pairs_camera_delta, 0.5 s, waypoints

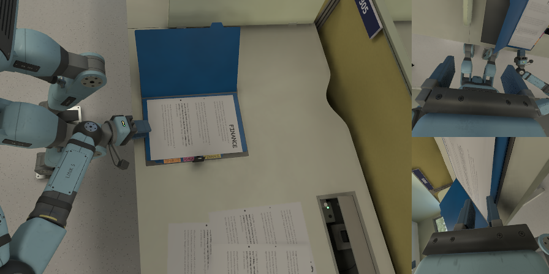R -195 -25 909, 74 -11 67, -56 47 69, 26. L -81 -516 654, -11 35 93, 13 93 -33, 94. Camera 899, 11 -35 -93

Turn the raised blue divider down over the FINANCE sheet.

R: position x=-42 y=-31 z=-14 rotation rx=-15.0 ry=+2.8 rz=-8.4 grip=+2 | L: position x=+0 y=+0 z=+0
